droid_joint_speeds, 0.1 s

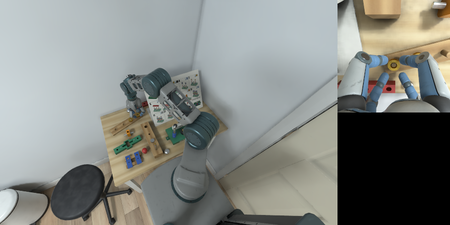R joints 43 -65 57 72 0 51 -22, 633 63 41, 0 0 -100, 72 69 0, 43, tips 0 -31 157, 31 0 158, 0 31 158, -31 0 157. Torso joints 589. Base. Head -28 52. Camera 7 128 794, 54 -29 -79, -47 -88 0

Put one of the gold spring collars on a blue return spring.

[0.00, 0.00, 0.02, 0.01, 0.00, -0.04, 0.00, 0.73, 0.000, 0.000, 0.000, 0.000, 0.000, 0.000, 0.000, 0.000, 0.000, 0.000, 0.000, 0.000, 0.000, 0.000, 0.000, 0.00, 0.00, 0.00]
